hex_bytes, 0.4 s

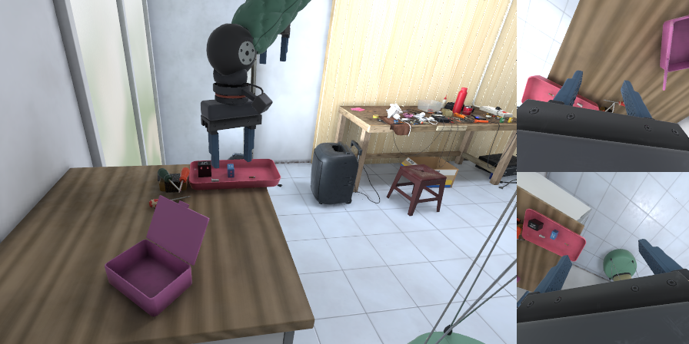R 54 99 1017, 0 100 0, 59 0 81, 110. L -45 253 555, 0 100 -1, -86 0 -50, 64. Camera 434, 2 45 89, 100 -4 0

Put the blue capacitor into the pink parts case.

7F880A7F98008008030003D86328E07FA7F99E7801
